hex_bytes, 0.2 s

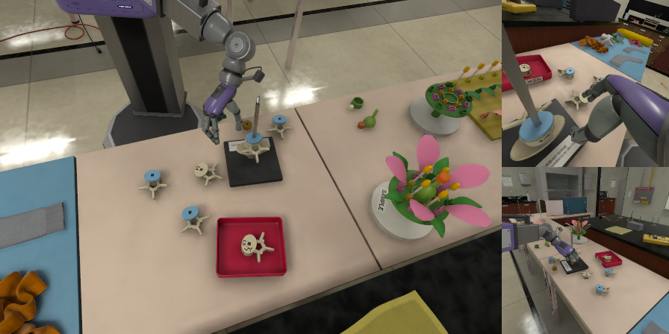R -32 652 502, 24 92 -32, -80 0 -60, 64, tips 15 8 122, 24 87 123, 6 87 123, -9 32 78, -18 32 70. Base. Camera 1551, 5 86 51, 100 -6 0

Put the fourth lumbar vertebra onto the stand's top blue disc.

7BD91689A8B8801664500800800800800800800800800800800800800800800800800800800
